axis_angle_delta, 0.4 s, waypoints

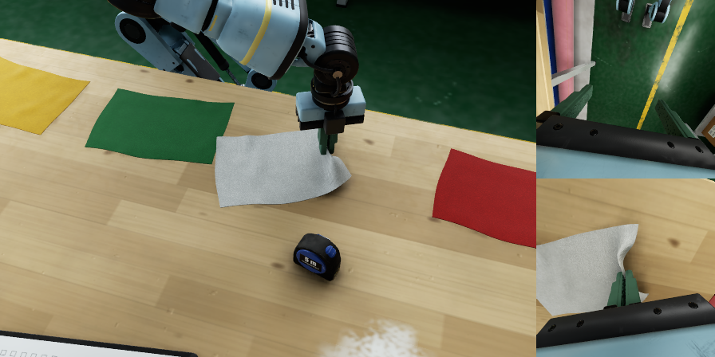R 425 -506 36, 1 0 -100, 90 43 0, 3. L 431 -31 238, 0 0 -100, 0 100 0, 110. Camera 542 -1205 802, -20 60 -77, 96 30 -2

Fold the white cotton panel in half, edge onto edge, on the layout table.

right position: -0.9 -0.4 2.2; rotation: -0.04 1.00 0.06 0.2; gripper: 0.5
left position: 0.0 0.0 0.0
